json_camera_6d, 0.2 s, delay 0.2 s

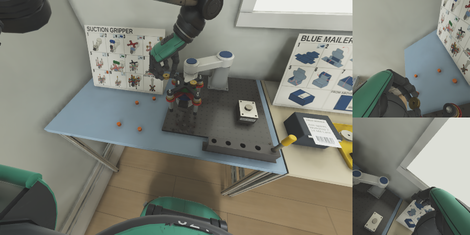R 288 -245 155, 3 60 80, 19 -79 59, 96, tips 15 -12 123, 21 106 124, 4 106 125, -13 107 122, -28 104 102. L -36 -146 447, 2 61 79, 100 -5 2, 18, tips 15 -28 124, 24 -60 126, 6 -60 125, -10 -43 56, -22 -42 51. Base. Head 11 45. Camera 481, -3 -60 -80
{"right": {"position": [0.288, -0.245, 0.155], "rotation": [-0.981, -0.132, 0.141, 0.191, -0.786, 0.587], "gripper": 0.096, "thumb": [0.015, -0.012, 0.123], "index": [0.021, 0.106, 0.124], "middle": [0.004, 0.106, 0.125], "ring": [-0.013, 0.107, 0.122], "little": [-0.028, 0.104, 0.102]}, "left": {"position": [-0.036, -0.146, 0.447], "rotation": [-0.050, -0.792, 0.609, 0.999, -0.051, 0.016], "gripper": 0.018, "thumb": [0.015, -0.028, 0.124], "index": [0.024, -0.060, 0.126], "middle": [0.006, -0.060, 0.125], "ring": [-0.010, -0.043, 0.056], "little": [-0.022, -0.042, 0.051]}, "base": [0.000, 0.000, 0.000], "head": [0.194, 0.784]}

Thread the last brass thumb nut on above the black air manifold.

{"right": {"position": [0.288, -0.245, 0.155], "rotation": [-0.981, -0.132, 0.141, 0.190, -0.787, 0.587], "gripper": 0.096, "thumb": [0.015, -0.012, 0.123], "index": [0.021, 0.106, 0.124], "middle": [0.004, 0.106, 0.125], "ring": [-0.013, 0.107, 0.122], "little": [-0.028, 0.104, 0.102]}, "left": {"position": [0.006, -0.150, 0.446], "rotation": [-0.250, -0.765, 0.593, 0.968, -0.211, 0.136], "gripper": 0.003, "thumb": [0.017, -0.041, 0.120], "index": [0.023, -0.054, 0.124], "middle": [0.006, -0.055, 0.123], "ring": [-0.010, -0.043, 0.055], "little": [-0.021, -0.041, 0.051]}, "base": [0.000, 0.000, 0.000], "head": [0.194, 0.784]}
